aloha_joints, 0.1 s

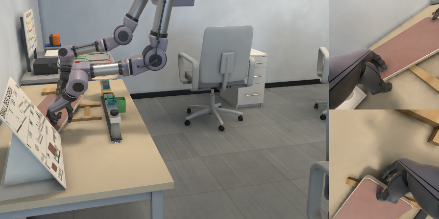R joints 24 -1 56 24 -75 98, 545 -148 794, 20 86 -47, -10 -45 -89, 42, tips 15 18 124, 23 76 125, 5 75 125, -11 40 66, -27 38 59. L joints 5 -3 81 20 -53 -16, 494 172 790, -5 -23 -97, -98 22 -1, 42, tips 15 -18 124, 23 -75 125, 5 -75 125, -11 -40 66, -27 -38 59. Torso joints 567. Base. Camera 269 1617 1336, -14 -93 -34, -99 15 -1
[0.084, -0.060, 1.422, 0.346, -0.926, -0.283, 0.43, 0.015, -0.018, 0.124, 0.023, -0.075, 0.125, 0.005, -0.075, 0.125, -0.011, -0.040, 0.066, -0.027, -0.038, 0.059, 0.419, -0.025, 0.975, 0.420, -1.308, 1.708, 0.44, 0.015, 0.018, 0.124, 0.023, 0.076, 0.125, 0.005, 0.075, 0.125, -0.011, 0.040, 0.066, -0.027, 0.038, 0.059, 0.567, 0.000, 0.000, 0.000]

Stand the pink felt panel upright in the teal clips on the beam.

[0.084, -0.062, 1.419, 0.345, -0.927, -0.282, 0.44, 0.015, -0.018, 0.124, 0.023, -0.075, 0.125, 0.005, -0.075, 0.125, -0.011, -0.039, 0.066, -0.027, -0.038, 0.059, 0.427, -0.050, 0.961, 0.394, -1.298, 1.721, 0.44, 0.015, 0.019, 0.124, 0.023, 0.075, 0.125, 0.005, 0.075, 0.125, -0.012, 0.040, 0.065, -0.027, 0.038, 0.059, 0.567, 0.000, 0.000, 0.000]
